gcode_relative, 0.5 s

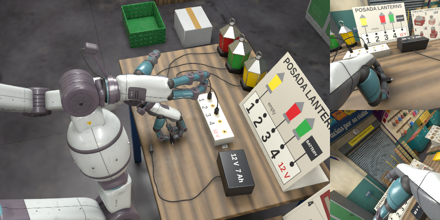R 698 -72 552, 81 55 -20, 56 -83 1, 119, tips 21 -14 152, 30 130 154, 6 130 154. L 759 94 -1, -3 -42 -91, -100 8 -1, 1, tips 25 -41 132, 28 -71 135, 9 -54 90. Base. Camera 438 -676 1164, 23 60 -76, 94 -34 1

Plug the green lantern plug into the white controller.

T2 G91 G1 X7.6 Y-0.4 Z30.3 A5.1 B-3.2 C-2.9 S0.0
T2 M100 (thumb) -0.3 5.6 2.0
T2 M100 (index) -1.0 -4.8 3.0
T2 M100 (middle) 0.0 -0.7 -5.9
